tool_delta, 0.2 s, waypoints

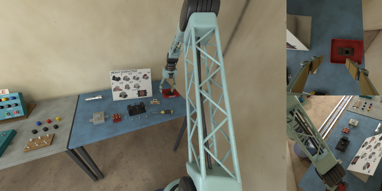R 246 636 910, 0 100 1, 99 0 11, 104. Base. Head -20 38. Camera 725, 0 61 79, 100 0 0

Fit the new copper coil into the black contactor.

R470451493500499507500 B500500500
